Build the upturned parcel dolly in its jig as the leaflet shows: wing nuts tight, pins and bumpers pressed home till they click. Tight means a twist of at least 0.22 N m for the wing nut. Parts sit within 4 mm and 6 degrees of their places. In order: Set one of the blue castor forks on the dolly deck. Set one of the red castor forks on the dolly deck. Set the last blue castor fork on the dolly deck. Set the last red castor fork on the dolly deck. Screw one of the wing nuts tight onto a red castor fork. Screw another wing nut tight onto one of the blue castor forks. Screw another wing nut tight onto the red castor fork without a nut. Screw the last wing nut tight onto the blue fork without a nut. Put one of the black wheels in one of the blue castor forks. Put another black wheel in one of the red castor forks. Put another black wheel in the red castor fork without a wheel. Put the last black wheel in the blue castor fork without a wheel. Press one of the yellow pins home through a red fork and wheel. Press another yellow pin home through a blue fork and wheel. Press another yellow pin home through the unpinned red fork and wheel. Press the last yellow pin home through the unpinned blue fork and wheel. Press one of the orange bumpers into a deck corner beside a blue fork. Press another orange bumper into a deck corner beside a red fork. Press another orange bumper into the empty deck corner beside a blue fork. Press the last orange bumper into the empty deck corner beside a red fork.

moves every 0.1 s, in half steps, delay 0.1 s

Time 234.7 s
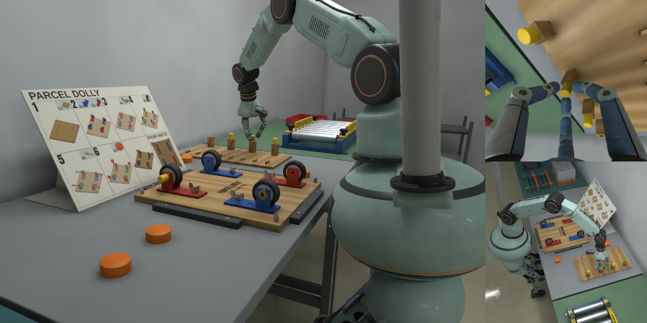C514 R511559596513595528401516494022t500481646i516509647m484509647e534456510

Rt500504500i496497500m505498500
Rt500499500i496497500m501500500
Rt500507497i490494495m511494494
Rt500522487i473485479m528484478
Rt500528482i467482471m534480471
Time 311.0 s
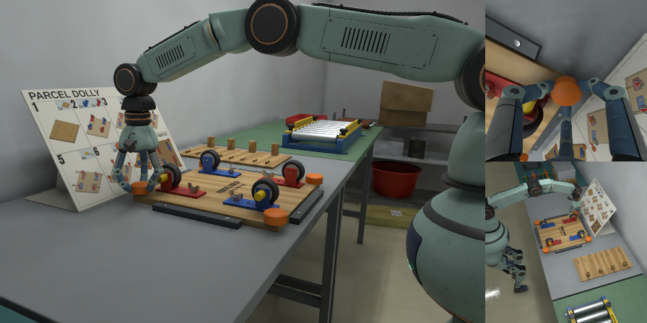C514 R439568461500600500410500545040t500472645i524515646m476514645e516480430

hold
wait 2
R500502500
R500506500
R500510500
R500514500
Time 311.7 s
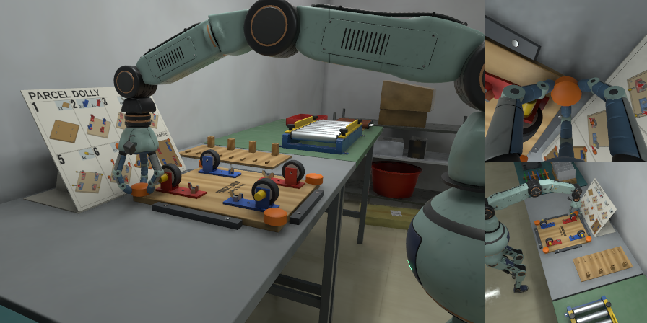C514 R439569461500600500410500545040t500472645i524514646m476514645e516480430

R500518500
R500522500
R500526500
R500530500i457474464m544475464
R500534500
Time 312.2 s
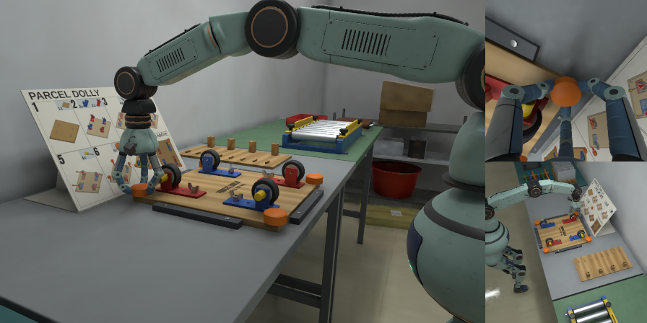C514 R439570461499600500410499544040t500472645i524514645m476514645e516481431

R496502501500500500500
R498502501
hold
hold
hold
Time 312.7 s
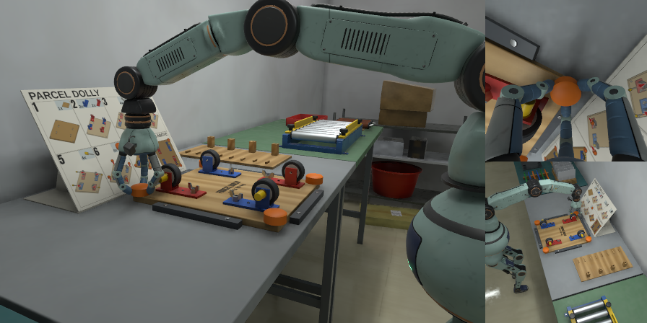C514 R439570461499600500411499545040t500472645i524514645m476514645e516480430

hold
R500504500t500532483i461478471m539477472
Rt500514495i481489492m519489492
R498504501501500502500t500499500i500500501m500500501
R498502501t500497500i502501500m498501500
R500492500t500497500i502502500m497502500
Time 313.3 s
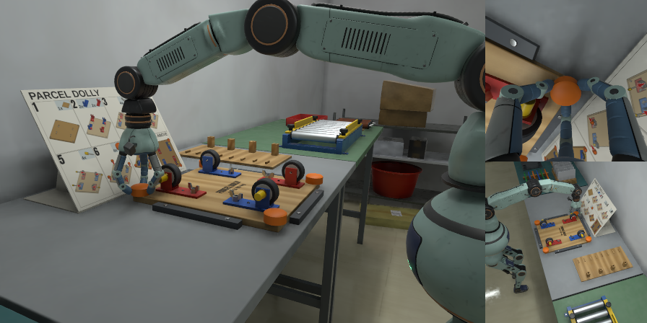C514 R439570461499600500411498545042t500470645i525514646m475514646e516480430

R500474500
R500446500
R504426501i503502500m498501500
R518430503t500499501m497501500
R536446508t500498501i503502500m497502500
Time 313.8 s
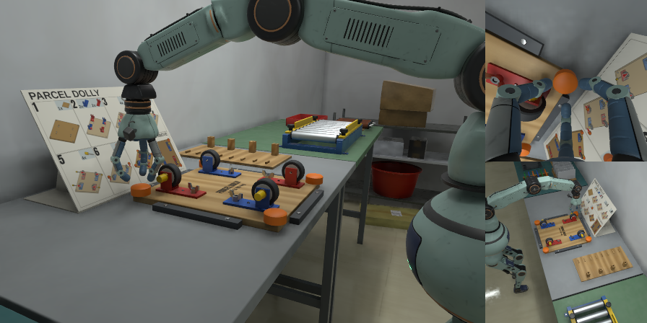C514 R439559461498600501411498545049t500467645i528516646m472516646e518473430

R560468513t500498501
R576488517m499501501
R574506516t500499501
R556518513
R531524505
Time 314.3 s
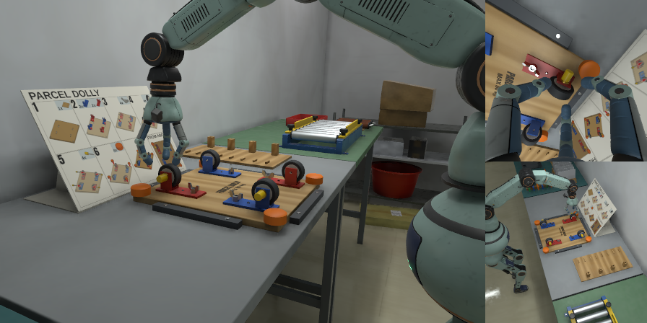C514 R455552465498600500411498545055t500465646i531517646m469518647e527453431

R513524500
R500518494
R495510489
R495504489
R495500491
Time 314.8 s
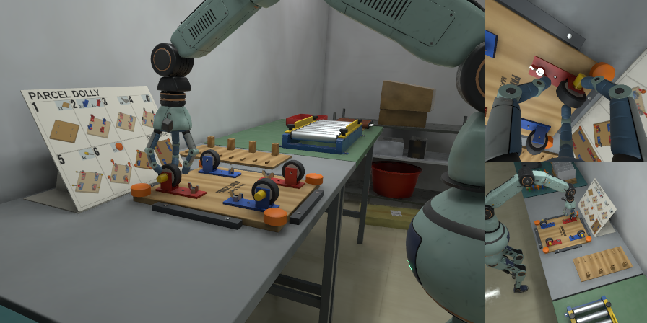C514 R458557464498600500411498545055t500464647i531518646m469518647e528452431

hold
hold
hold
R501498502m500500499
R501494504
R501486502
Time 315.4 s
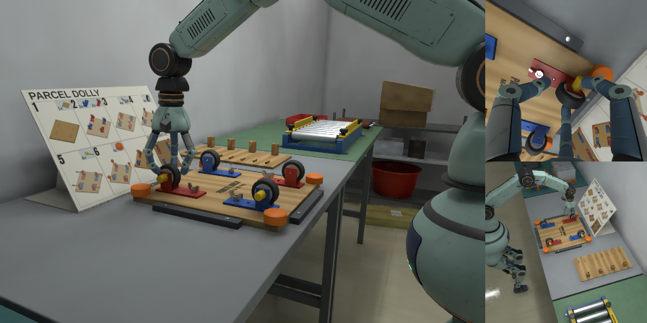C514 R458557464498600500411498545055t500464647i531518646m469518647e528453431

R504476499t500494500i505503500m495503500
R512458492t500490500i509505501m492505501
R523444487499500498500i508505500
R542434479i505503500m495503500
R554432471
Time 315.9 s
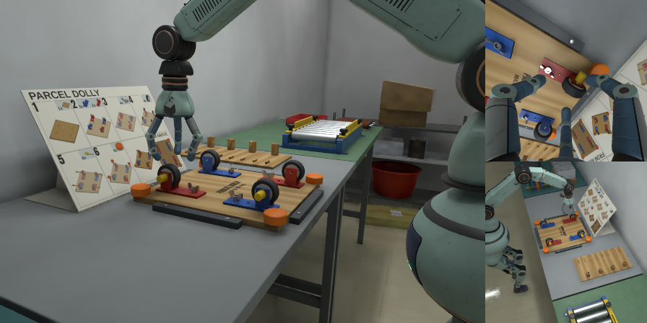C514 R462546462499600500411499545072t500455647i538522647m462522647e531446429

R558436470499500498500
R552448472
R539464478499500496500
R525478486
hold
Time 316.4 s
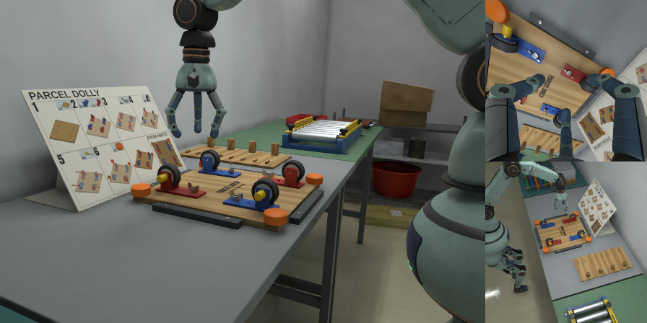C514 R475532455500600500410500545075t500455647i539523647m460523647e544430422

R502498499
R500500500
hold
hold
hold
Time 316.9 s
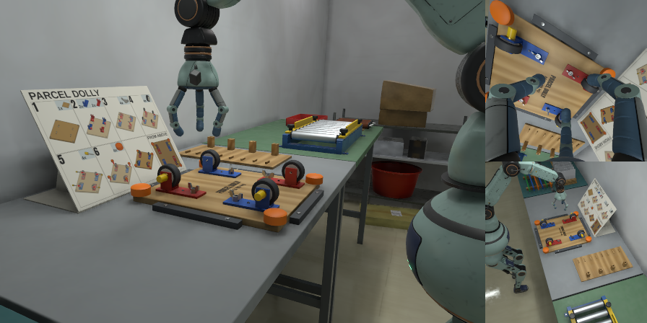C514 R476532455500600500410500545075t500455647i539523647m460523647e545429422

hold
hold
hold
hold
hold
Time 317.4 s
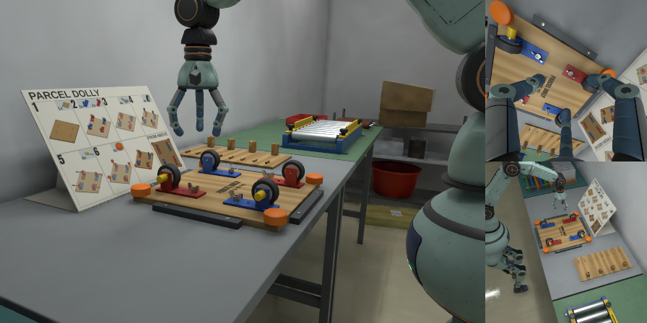C514 R476532455500600500411500545075t500455647i539523647m460523647e545429422

done
